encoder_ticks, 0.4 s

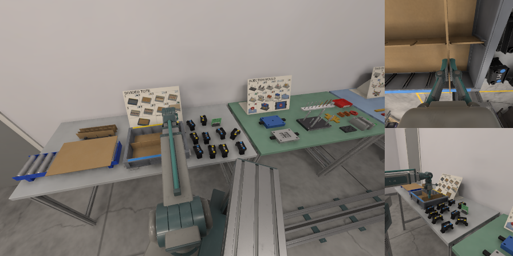R joints 60 92 33 16 0 -92 0, 302 -441 83, 0 0 -100, -87 -50 0, 2. Torso joints 656. Base. Camera -19 93 799, 23 -67 -70, -95 -32 0
2735,3090,33,16,2049,1003,2044,2,656,0,0,2048

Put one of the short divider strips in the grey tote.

2735,3055,32,15,2050,1042,2043,0,656,0,0,2048
